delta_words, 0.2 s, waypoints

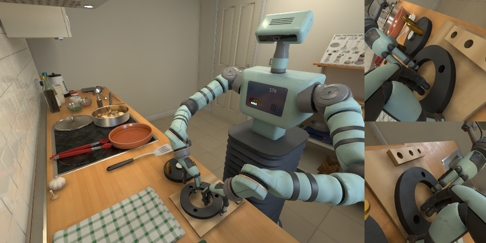R 26 508 482, -13 98 -12, 66 -1 -75, 44, tips 12 11 104, 18 68 105, 4 67 105. L 105 510 392, -13 99 -11, 66 0 -75, 44, tips 12 -11 104, 17 -68 105, 3 -68 105. Base. Camera 1437, 0 44 90, 100 1 0

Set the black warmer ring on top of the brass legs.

R down 6 tipleft 1 open 1t500500500i500500500m500500500 L down 6 tipaway 0 close 1t500500500i500501500m500500500 B500501500
